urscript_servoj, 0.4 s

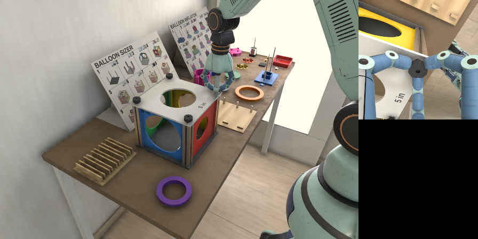R joints 27 22 108 5 43 159, 406 -207 198, 0 0 -100, -99 16 0, 22, tips 0 -20 132, 16 9 132, -17 9 132. Torso joints 280. Base. Camera 101 562 690, 41 -68 -60, -86 -51 0
servoj([0.4646, 0.3835, 1.8869, 0.0905, 0.7540, 2.7771])
rq_move(216)
set_thumb([0.000, -0.020, 0.132])
set_index([0.016, 0.009, 0.132])
set_middle([-0.017, 0.009, 0.132])
set_torso([0.280])
set_base([0.000, 0.000, 0.0000])

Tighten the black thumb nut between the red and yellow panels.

servoj([0.4627, 0.3828, 1.8848, 0.0900, 0.7563, 2.9675])
rq_move(243)
set_thumb([0.000, -0.015, 0.129])
set_index([0.011, 0.008, 0.129])
set_middle([-0.012, 0.004, 0.128])
set_base([0.000, 0.000, -0.0003])
